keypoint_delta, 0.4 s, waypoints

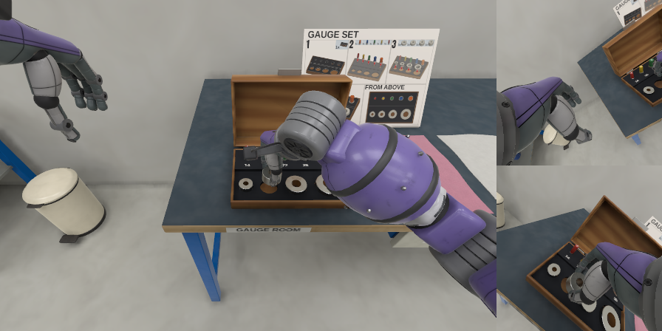R 50 372 343, 0 100 0, -18 0 98, 35, tips 15 19 124, 21 69 125, 4 70 126, -12 63 122. L -239 185 282, -1 100 0, 0 0 -100, 61, tips 15 -9 125, 21 -84 125, 4 -85 125, -12 -85 122. Base. Head 0 46. Camera 1288, 0 72 70, 100 0 0

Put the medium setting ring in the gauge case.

R498532520497501515503500485t502525494i499485496m501490497r500500500 L500500500500500495500500504t500500500i500500500m500500500r500500500 B500500500 E500500
